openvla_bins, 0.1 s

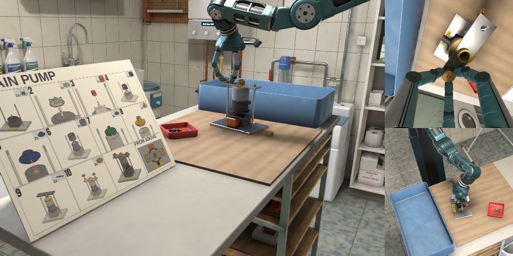R 126 -176 1270, -2 96 29, -63 21 -74, 24, tips 0 -21 152, 18 10 152, -18 10 153. Base. Camera 371, 2 -96 -29

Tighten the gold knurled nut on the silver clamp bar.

128 128 128 129 92 117 47 128 126 128 129 129 128 127 128 128 128 128 128
